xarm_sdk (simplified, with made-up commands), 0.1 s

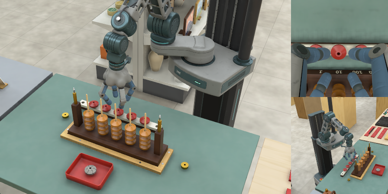R 506 -53 107, 0 0 -100, 42 91 0, 55, tips 0 -37 157, 36 0 158, 0 37 158, -37 0 157. Base. Camera 1262 828 1044, -56 -54 -62, -70 71 1
arm.set_servo_cartesian([506.2, -53.2, 107.4, 180.0, -0.1, 155.2])
arm.set_gripper_position(290)
arm.move_thumb(0.0, -36.7, 157.4)
arm.move_index(36.3, 0.0, 157.6)
arm.move_middle(0.0, 37.0, 157.8)
arm.move_ring(-36.6, 0.0, 157.0)
base.move(0.0, 0.0, 0.0)

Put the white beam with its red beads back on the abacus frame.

arm.set_servo_cartesian([504.1, -55.4, 75.3, 179.9, 0.1, 155.2])
arm.move_thumb(0.0, -37.1, 157.4)
arm.move_middle(0.0, 37.1, 157.8)
arm.move_ring(-36.7, 0.0, 156.9)
